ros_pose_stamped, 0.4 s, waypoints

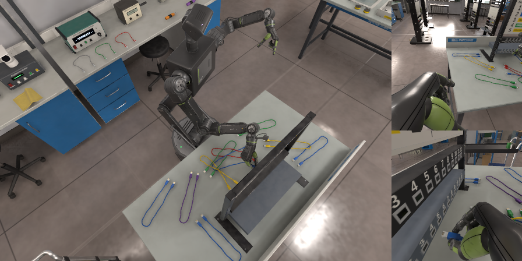R 600 -297 102, 60 -19 -78, -29 -96 1, 2, tips 16 36 124, 16 60 125, 7 45 63, -10 43 56, -22 42 51. L 333 422 287, -11 -63 -77, -99 17 1, 72, tips 15 12 123, 16 -105 124, 6 -44 75, -10 -40 67, -21 -39 60. Base. Camera 604 -819 1322, -30 40 -87, 85 52 -6
right_pose: {position: {x: 0.6001, y: -0.2969, z: 0.1018}, orientation: {x: 0.932, y: -0.137, z: 0.331, w: 0.054}}
right_gripper: {position: 0.0016}
right_thumb: {thumb_x: 0.0156, thumb_y: 0.0356, thumb_z: 0.1238}
right_index: {index_x: 0.0156, index_y: 0.0596, index_z: 0.1255}
right_middle: {middle_x: 0.0069, middle_y: 0.0448, middle_z: 0.0633}
right_ring: {ring_x: -0.0101, ring_y: 0.0431, ring_z: 0.0561}
right_little: {little_x: -0.0221, little_y: 0.0418, little_z: 0.0512}
left_pose: {position: {x: 0.3328, y: 0.4219, z: 0.2872}, orientation: {x: 0.607, y: -0.718, z: 0.217, w: 0.263}}
left_gripper: {position: 0.0718}
left_thumb: {thumb_x: 0.0151, thumb_y: 0.0123, thumb_z: 0.1230}
left_index: {index_x: 0.0156, index_y: -0.1055, index_z: 0.1238}
left_middle: {middle_x: 0.0060, middle_y: -0.0436, middle_z: 0.0746}
left_ring: {ring_x: -0.0102, ring_y: -0.0396, ring_z: 0.0667}
left_little: {little_x: -0.0214, little_y: -0.0388, little_z: 0.0599}
base: {forward: 0.0000, left: 0.0000, turn_left: 0.000}

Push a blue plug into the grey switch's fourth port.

right_pose: {position: {x: 0.6042, y: -0.2981, z: 0.1014}, orientation: {x: 0.932, y: -0.136, z: 0.332, w: 0.053}}
right_gripper: {position: 0.0000}
right_thumb: {thumb_x: 0.0165, thumb_y: 0.0421, thumb_z: 0.1219}
right_index: {index_x: 0.0166, index_y: 0.0519, index_z: 0.1229}
right_middle: {middle_x: 0.0067, middle_y: 0.0448, middle_z: 0.0631}
right_ring: {ring_x: -0.0101, ring_y: 0.0432, ring_z: 0.0557}
right_little: {little_x: -0.0217, little_y: 0.0418, little_z: 0.0518}
left_pose: {position: {x: 0.3316, y: 0.4213, z: 0.2877}, orientation: {x: 0.606, y: -0.720, z: 0.215, w: 0.261}}
left_gripper: {position: 0.0720}
left_thumb: {thumb_x: 0.0150, thumb_y: 0.0120, thumb_z: 0.1231}
left_index: {index_x: 0.0155, index_y: -0.1056, index_z: 0.1240}
left_middle: {middle_x: 0.0059, middle_y: -0.0437, middle_z: 0.0749}
left_ring: {ring_x: -0.0103, ring_y: -0.0397, ring_z: 0.0679}
left_little: {little_x: -0.0207, little_y: -0.0382, little_z: 0.0606}
base: {forward: 0.0001, left: 0.0007, turn_left: 0.001}
